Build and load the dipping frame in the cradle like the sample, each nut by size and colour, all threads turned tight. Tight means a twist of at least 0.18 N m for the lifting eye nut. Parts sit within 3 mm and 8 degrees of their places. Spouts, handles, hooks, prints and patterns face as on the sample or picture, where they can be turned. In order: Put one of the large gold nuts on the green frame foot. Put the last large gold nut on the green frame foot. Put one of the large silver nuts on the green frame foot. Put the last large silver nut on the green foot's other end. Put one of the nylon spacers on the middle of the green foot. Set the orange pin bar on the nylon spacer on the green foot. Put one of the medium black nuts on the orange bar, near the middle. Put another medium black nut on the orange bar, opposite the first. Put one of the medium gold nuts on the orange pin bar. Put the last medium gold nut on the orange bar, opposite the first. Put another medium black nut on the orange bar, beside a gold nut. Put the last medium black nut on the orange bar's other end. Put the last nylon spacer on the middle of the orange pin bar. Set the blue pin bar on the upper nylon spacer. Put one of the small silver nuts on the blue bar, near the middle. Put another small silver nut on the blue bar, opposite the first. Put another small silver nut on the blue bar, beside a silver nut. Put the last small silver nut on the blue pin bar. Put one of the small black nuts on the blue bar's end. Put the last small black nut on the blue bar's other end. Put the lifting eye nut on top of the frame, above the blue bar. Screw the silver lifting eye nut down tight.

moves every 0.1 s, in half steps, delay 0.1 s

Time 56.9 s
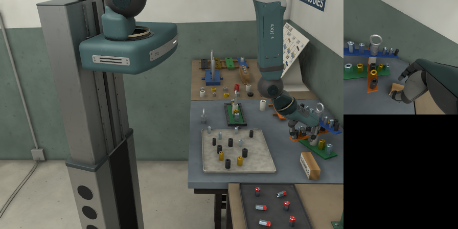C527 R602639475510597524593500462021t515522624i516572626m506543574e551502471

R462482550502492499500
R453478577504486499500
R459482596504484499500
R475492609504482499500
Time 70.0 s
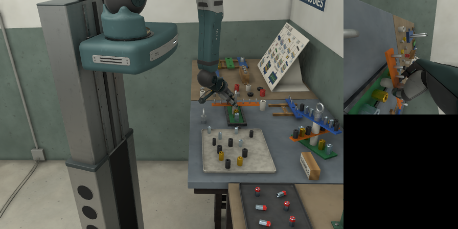C527 R562648566567574497504500600011t516529624i516564625m506545562e527518537

Rt500498500i501503500
hold
Ri500501500
R500496500
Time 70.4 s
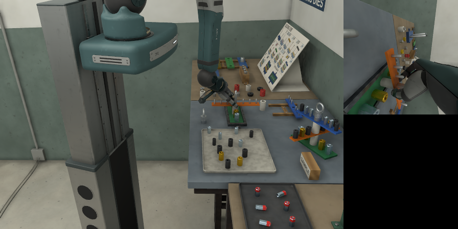C527 R562648566567574497504500600015t516527624i517567625m506545562e527518537

R500482500
R500462500501502502500m500499505
R499436498502506506500i499500500m500498507
R501414497504510511500m500499508
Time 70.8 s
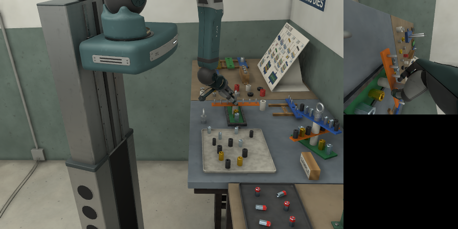C527 R562643566566575497505500600014t516526624i516567626m506545565e527510536

R501398493506514515500t499499500m500500507
R500396483509518518500m500500505
R495420461510524520500m500500502
R490454437511528522500m500500502
